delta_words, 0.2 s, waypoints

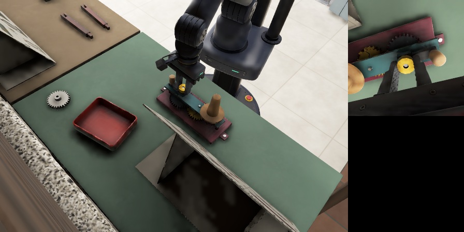R 70 679 601, 0 100 1, -71 0 70, 27. Base. Camera 761, 5 81 58, 100 -6 0

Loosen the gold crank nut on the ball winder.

R left 1 ccw 2 close 6 B500500500
